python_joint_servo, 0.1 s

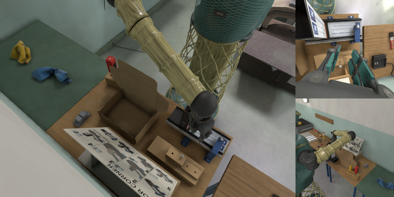R joints 101 12 66 89 -69 -62 -84, 733 162 251, -9 18 -98, 47 87 12, 34. Torso joints 826. Base. Camera 1102 125 988, -46 -27 -84, -51 86 0
arm.servo_j([1.767, 0.211, 1.158, 1.546, -1.202, -1.074, -1.466])
arm.gripper.move(0.034)
torso.move(0.826)
base.move(0.000, 0.000, 0.000)

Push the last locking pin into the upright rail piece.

arm.servo_j([1.686, 0.257, 1.199, 1.470, -1.100, -1.035, -1.424])
arm.gripper.move(0.035)
